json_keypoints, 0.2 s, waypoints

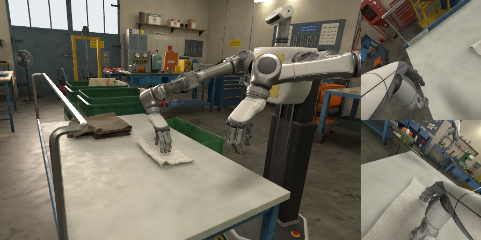R 700 58 835, 0 2 -100, -17 99 2, 82, tips 11 2 134, 25 100 136, 7 100 135, -11 100 132. L 575 468 983, -25 -6 -97, -94 -24 25, 30, tips 15 -28 135, 24 -73 135, 7 -73 135, -11 -74 131. Base. Camera 993 1029 1236, -35 -90 -26, -94 35 4
{"right": {"points": [700.8, 55.9, 954.8, 709.2, 7.7, 834.0, 691.8, 107.8, 835.6], "thumb": [10.6, 2.1, 134.2], "index": [25.0, 99.9, 135.8], "middle": [6.9, 99.9, 135.4], "ring": [-11.4, 100.4, 131.5]}, "left": {"points": [604.9, 475.6, 1099.3, 552.0, 462.1, 989.5, 598.6, 474.0, 976.9], "thumb": [14.7, -27.5, 134.5], "index": [24.5, -73.5, 135.0], "middle": [6.6, -73.5, 135.3], "ring": [-11.0, -73.6, 131.5]}, "base": [0.0, 0.0, 0.000]}

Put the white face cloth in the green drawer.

{"right": {"points": [700.6, 56.5, 950.9, 709.1, 8.3, 830.2, 691.8, 108.4, 831.7], "thumb": [10.4, 2.2, 134.2], "index": [25.0, 100.1, 135.8], "middle": [6.8, 100.1, 135.4], "ring": [-11.4, 100.6, 131.5]}, "left": {"points": [604.7, 475.7, 1099.2, 552.0, 462.2, 989.5, 598.3, 474.0, 976.9], "thumb": [15.0, -28.2, 134.1], "index": [24.6, -73.0, 135.0], "middle": [6.7, -73.0, 135.3], "ring": [-11.0, -73.5, 131.5]}, "base": [-0.2, 0.0, 0.000]}
